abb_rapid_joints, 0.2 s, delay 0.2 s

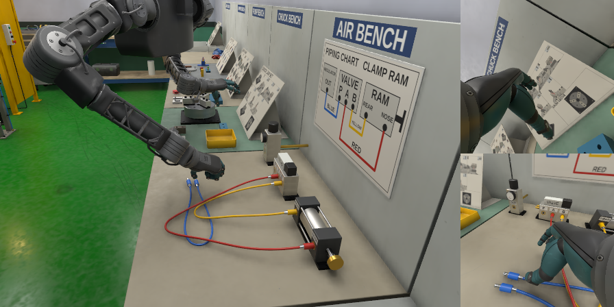R joints 13 79 -65 109 132 -17 -50, 310 -272 914, -25 43 -87, 87 50 0, 47, tips 15 5 123, 15 89 124, 6 43 74, -10 41 66. L joints -53 24 -41 132 84 92 -102, 170 260 1023, 25 65 -71, -75 -34 -57, 96, tips 15 12 123, 21 -106 124, 4 -106 125, -13 -107 122. Torso joints 536. Base. Camera 710 -1111 1445, -32 84 -44, 93 36 1
T_ROB_R: MoveAbsJ [12.7,79.3,-65.2,109.1,132.4,-16.6,-49.8], vmax, fine, tool0;
T_ROB_R: g_MoveTo 46.7;
T_ROB_R: Set_thumb [15.2,4.5,123.2];
T_ROB_R: Set_index [15.2,88.9,124.1];
T_ROB_R: Set_middle [5.8,43.5,74.0];
T_ROB_R: Set_ring [-9.8,40.5,65.9];
T_ROB_L: MoveAbsJ [-53.2,23.7,-40.5,132.0,83.7,91.9,-102.3], vmax, fine, tool0;
T_ROB_L: g_MoveTo 96.0;
T_ROB_L: Set_thumb [15.0,12.0,123.1];
T_ROB_L: Set_index [21.1,-105.6,124.2];
T_ROB_L: Set_middle [3.9,-106.2,125.3];
T_ROB_L: Set_ring [-12.6,-106.9,121.5];
Set_torso [536.2];
Set_base [0.0,0.0,0.0];

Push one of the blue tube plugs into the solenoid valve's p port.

T_ROB_R: MoveAbsJ [15.0,79.1,-67.8,107.8,135.9,-19.4,-55.8], vmax, fine, tool0;
T_ROB_R: g_MoveTo 46.3;
T_ROB_R: Set_thumb [15.6,5.2,123.3];
T_ROB_R: Set_middle [5.7,43.5,74.1];
T_ROB_R: Set_ring [-9.8,40.5,66.0];
